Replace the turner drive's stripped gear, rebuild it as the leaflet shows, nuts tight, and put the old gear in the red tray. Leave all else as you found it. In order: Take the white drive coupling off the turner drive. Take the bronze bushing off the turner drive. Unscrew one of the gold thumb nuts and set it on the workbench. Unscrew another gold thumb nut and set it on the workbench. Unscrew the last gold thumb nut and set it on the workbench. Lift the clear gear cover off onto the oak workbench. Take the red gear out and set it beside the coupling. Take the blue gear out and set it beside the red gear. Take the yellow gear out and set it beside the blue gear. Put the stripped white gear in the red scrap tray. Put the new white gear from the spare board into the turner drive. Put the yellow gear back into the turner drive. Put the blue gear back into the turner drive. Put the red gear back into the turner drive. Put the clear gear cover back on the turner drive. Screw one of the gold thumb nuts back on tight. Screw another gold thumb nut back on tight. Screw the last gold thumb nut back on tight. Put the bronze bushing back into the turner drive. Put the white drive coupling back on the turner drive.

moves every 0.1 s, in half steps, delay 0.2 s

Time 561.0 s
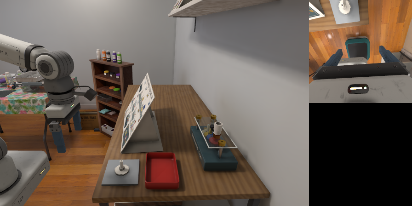C523 R436585368500600499500499400110e345513387

hold
R500496500
R500490500e500490500
R500480500e500480500
R500472500e500470500
R500464500e500464500
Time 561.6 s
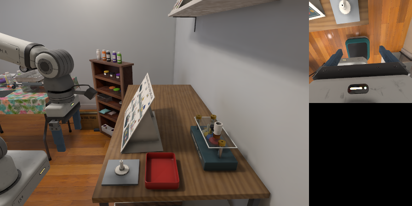C523 R436584368500600499500499400110e345513387

R500454500e500458500
R500446500e498456501
R500448500e498456501
R500454500e500456500
